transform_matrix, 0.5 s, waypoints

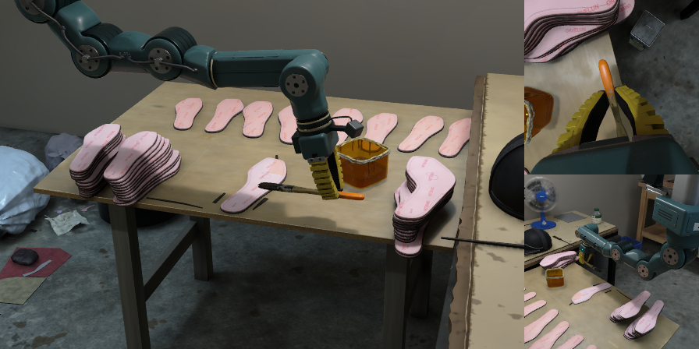R 595 180 671, 23 11 -97, 39 -92 -1, 12. Base. Camera 1444 -904 1404, -62 65 -45, 73 68 -3
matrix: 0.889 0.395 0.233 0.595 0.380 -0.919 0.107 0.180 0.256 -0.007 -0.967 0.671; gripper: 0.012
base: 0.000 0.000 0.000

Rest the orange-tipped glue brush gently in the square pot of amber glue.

matrix: 0.801 0.499 0.331 0.595 0.456 -0.866 0.203 0.265 0.388 -0.011 -0.922 0.745; gripper: 0.010
